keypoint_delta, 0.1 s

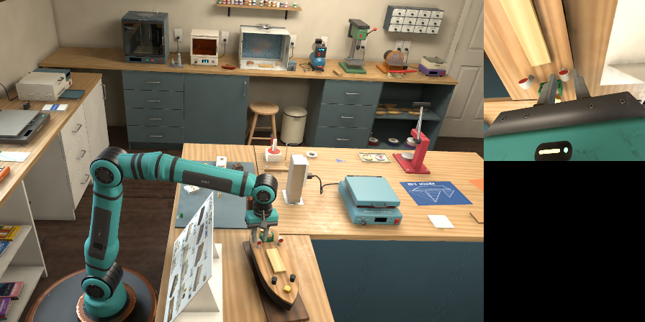R 126 988 1122, 0 100 0, -98 0 -22, 31. Base. Camera 1127, 3 51 86, 100 -6 0

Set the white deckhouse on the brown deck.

R496480517500501499500501499 B500500500
